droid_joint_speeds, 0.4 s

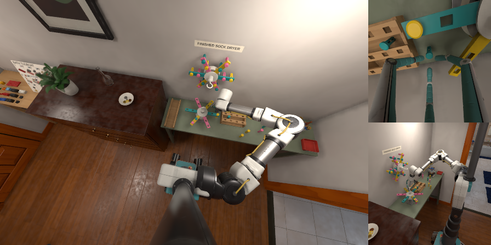R joints 108 39 -123 112 76 -63 28, 632 -175 894, 27 -6 -96, 65 75 14, 34, tips 0 -23 199, 20 11 199, -20 12 199. Torso joints 354. Base. Camera 64 4 1853, 35 8 -93, 21 -98 0

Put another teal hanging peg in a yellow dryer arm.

[-0.09, 0.00, -0.03, -0.03, -0.10, 0.06, 0.01, 0.80, 0.000, 0.000, 0.000, 0.000, 0.000, 0.000, 0.000, 0.000, 0.000, 0.000, 0.000, 0.000, 0.000]
